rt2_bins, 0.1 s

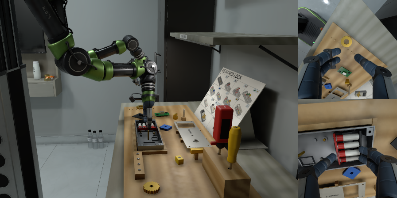R 494 13 55, 0 9 -100, -4 100 9, 51, tips 0 -34 145, 12 34 147, -12 34 146. L 472 358 167, -1 0 -100, 82 57 -1, 31, tips 0 25 146, 12 -23 147, -12 -23 147. Base. Camera 438 -1057 465, 5 96 -27, 100 -6 0

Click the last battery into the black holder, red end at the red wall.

0 128 128 130 128 128 128 150 128 128 128 128 128 128 128 128 128 128 128 128 128 128 128 192 128 128 128 128 128 128 128 128 128 128 128 128
